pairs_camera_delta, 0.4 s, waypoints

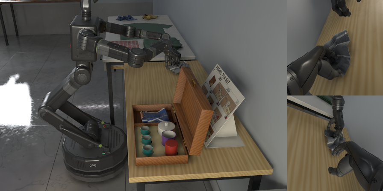R 185 -212 2156, 1 89 46, 52 -40 76, 49, tips 15 15 124, 24 79 125, 7 79 126, -10 40 66, -21 39 59. L 237 -239 2363, 2 90 44, -64 -33 69, 33, tips 15 -21 125, 24 -70 125, 6 -70 125, -10 -40 66, -21 -39 60. Base. Camera 870, -1 -89 -45

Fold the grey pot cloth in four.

R: position x=+0 y=+0 z=+0 grip=-1 thumb thumb_x=+0 thumb_y=+0 thumb_z=+0 index index_x=+0 index_y=+0 index_z=+0 middle middle_x=+0 middle_y=-1 middle_z=+0 ring ring_x=+0 ring_y=+0 ring_z=-1 little little_x=+0 little_y=+0 little_z=+0 | L: position x=-1 y=+4 z=+3 rotation rx=+0.1 ry=-0.1 rz=+0.2 grip=-15 thumb thumb_x=+0 thumb_y=-8 thumb_z=-1 index index_x=+0 index_y=+8 index_z=+0 middle middle_x=+0 middle_y=+6 middle_z=+0 ring ring_x=+0 ring_y=+0 ring_z=-1 little little_x=+0 little_y=+0 little_z=+0 | base forward=+0 left=+0 turn_left=+0.0
